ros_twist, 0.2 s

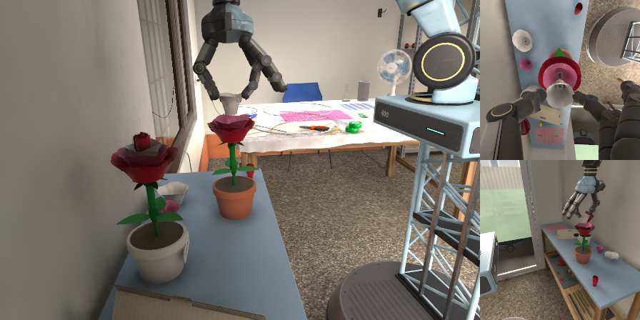R 637 57 1116, 2 12 -99, -100 9 -1, 49, tips 0 -37 175, 30 113 166, 0 34 178, -30 113 166. Camera 721 787 1213, -13 -93 -34, -99 15 -4

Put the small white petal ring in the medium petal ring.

twist: {linear: {x: 0.002, y: -0.010, z: -0.011}, angular: {x: 0.00, y: 0.00, z: 0.00}}
gripper: {position: 0.034}
thumb: {thumb_x: 0.000, thumb_y: 0.000, thumb_z: 0.000}
index: {index_x: 0.000, index_y: 0.000, index_z: 0.000}
middle: {middle_x: 0.000, middle_y: 0.000, middle_z: 0.000}
ring: {ring_x: 0.000, ring_y: 0.000, ring_z: 0.000}
